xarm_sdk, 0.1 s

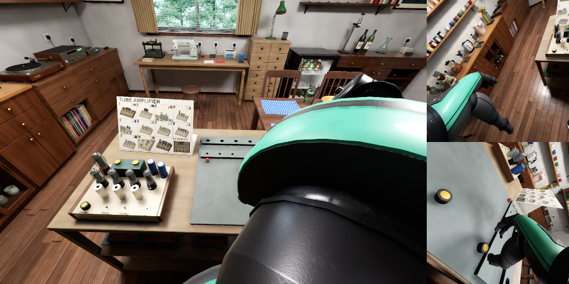R 209 -684 72, 25 -22 -94, 69 73 1, 54, tips 14 12 124, 23 81 125, 6 81 125, -10 40 66, -21 39 60. L 311 413 494, 0 0 -100, -100 0 0, 96, tips 15 12 123, 21 -106 124, 4 -106 125, -13 -107 122, -28 -104 102. Base. Head -50 40. Camera 64 -66 661, 47 -58 -66, -77 -64 2
right.set_servo_cartesian([208.5, -683.9, 71.5, 179.2, 19.7, 136.2])
right.set_gripper_position(478)
right.move_thumb(14.4, 12.0, 123.9)
right.move_index(23.5, 81.0, 125.3)
right.move_middle(6.0, 80.8, 125.4)
right.move_ring(-9.8, 40.2, 65.9)
right.move_little(-21.0, 38.8, 60.0)
left.set_servo_cartesian([310.9, 413.1, 494.0, -180.0, -0.1, -90.1])
left.set_gripper_position(850)
left.move_thumb(15.1, 12.0, 123.1)
left.move_index(21.1, -105.7, 124.2)
left.move_middle(4.0, -106.2, 125.3)
left.move_ring(-12.5, -106.9, 121.5)
left.move_little(-28.1, -104.4, 102.2)
base.move(0.0, 0.0, 0.0)
head.move(-50.2, 40.5)

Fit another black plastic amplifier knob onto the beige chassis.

right.set_servo_cartesian([206.9, -694.3, 59.7, 179.6, 20.2, 136.2])
right.set_gripper_position(479)
right.move_thumb(14.6, 11.6, 124.3)
right.move_index(23.5, 81.1, 125.3)
right.move_middle(6.0, 81.0, 125.4)
right.move_ring(-9.9, 40.3, 65.5)
right.move_little(-20.8, 38.7, 60.0)
left.set_servo_cartesian([310.9, 413.7, 493.8, -180.0, 0.0, -90.1])
